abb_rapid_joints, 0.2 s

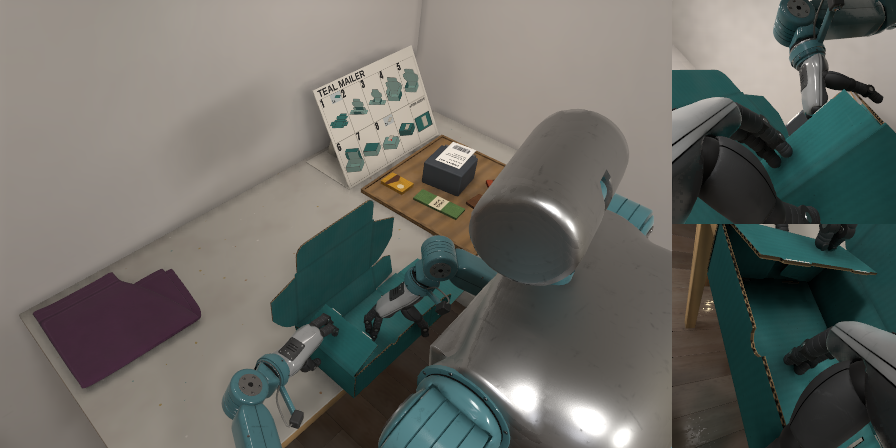R joints 7 16 -29 126 20 -94 4, 326 -98 851, -22 -7 -97, 78 59 -22, 96, tips 15 -8 122, 21 106 124, 4 106 125. L joints 16 30 -25 100 100 -58 -73, 397 62 903, 8 -62 -78, -11 77 -62, 52, tips 15 -14 124, 21 -81 125, 4 -81 125. Torso joints 344. Base. Camera -54 513 1818, 50 -54 -67, -73 -68 0
T_ROB_R: MoveAbsJ [7.4,16.0,-29.0,126.4,20.1,-94.4,3.8], vmax, fine, tool0;
T_ROB_R: g_MoveTo 96.0;
T_ROB_R: Set_thumb [15.4,-8.3,122.4];
T_ROB_R: Set_index [21.4,105.5,124.3];
T_ROB_R: Set_middle [4.0,106.4,125.2];
T_ROB_L: MoveAbsJ [16.0,29.7,-25.3,100.1,100.2,-58.3,-73.1], vmax, fine, tool0;
T_ROB_L: g_MoveTo 52.2;
T_ROB_L: Set_thumb [15.2,-13.5,124.3];
T_ROB_L: Set_index [21.3,-80.8,125.0];
T_ROB_L: Set_middle [4.2,-80.6,124.9];
Set_torso [344.4];
Set_base [0.0,0.0,0.0];

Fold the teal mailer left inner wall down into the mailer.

T_ROB_R: MoveAbsJ [7.9,15.8,-29.1,124.2,21.3,-95.8,3.5], vmax, fine, tool0;
T_ROB_R: Set_thumb [14.6,-7.8,122.5];
T_ROB_R: Set_index [21.6,105.8,124.3];
T_ROB_R: Set_middle [4.0,102.6,126.3];
T_ROB_L: MoveAbsJ [21.7,31.4,-32.4,103.9,86.4,-57.2,-58.0], vmax, fine, tool0;
T_ROB_L: g_MoveTo 52.7;
T_ROB_L: Set_thumb [15.2,-13.5,124.4];
T_ROB_L: Set_index [21.2,-81.8,125.6];
T_ROB_L: Set_middle [4.1,-80.1,125.2];
Set_base [0.0,-0.1,0.0];
